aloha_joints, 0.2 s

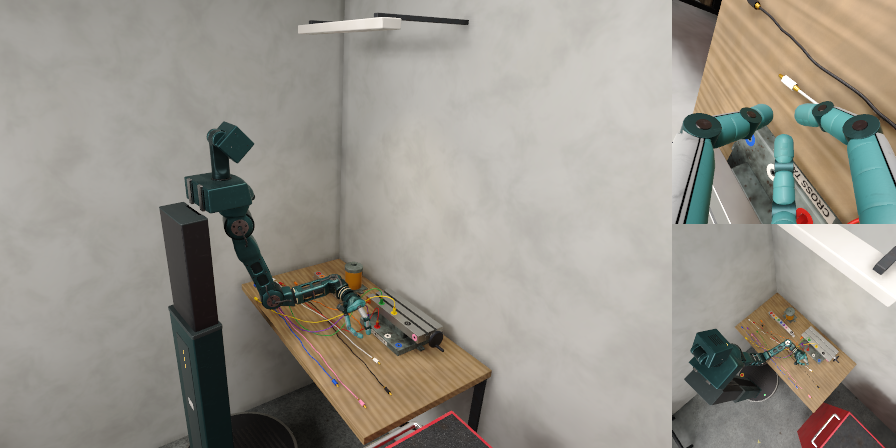R joints 21 13 88 -82 -76 -98, 410 -348 940, -3 -70 -71, 12 70 -70, 24, tips 0 -20 153, 17 10 153, -18 10 153. Torso joints 734. Base. Camera -559 -1320 1940, 59 71 -37, 77 -64 2
[0.375, 0.218, 1.528, -1.428, -1.320, -1.714, 0.16, 0.000, -0.020, 0.153, 0.017, 0.010, 0.153, -0.018, 0.010, 0.153, 0.734, 0.000, 0.000, 0.000]

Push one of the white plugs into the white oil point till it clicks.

[0.393, 0.178, 1.419, -1.552, -1.231, -1.605, 0.16, 0.000, -0.020, 0.152, 0.018, 0.010, 0.153, -0.017, 0.011, 0.152, 0.734, 0.000, 0.000, 0.000]
